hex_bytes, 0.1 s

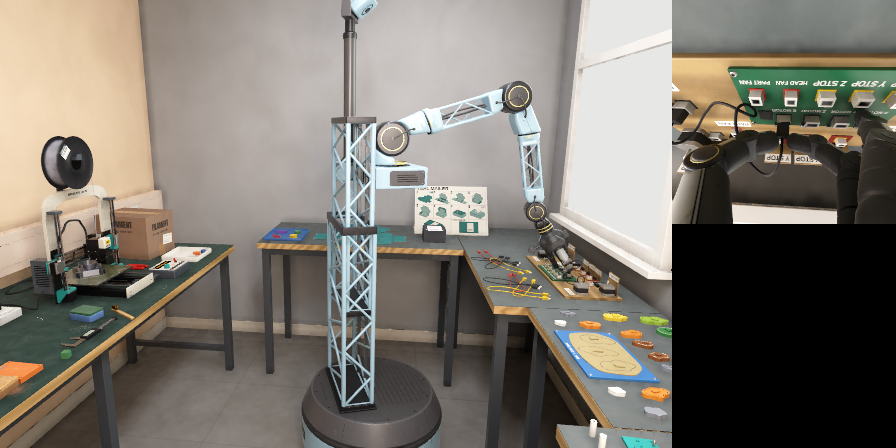R 957 581 1812, 52 84 -12, 20 2 98, 9, tips 0 -18 160, 30 100 174, 0 13 161, -30 102 173. Base. Camera 635, 0 21 98, 100 0 0

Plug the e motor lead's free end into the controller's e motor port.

7E87E57A5800800800EA58007EC80780080C7EF80082480B8008287E4800800800
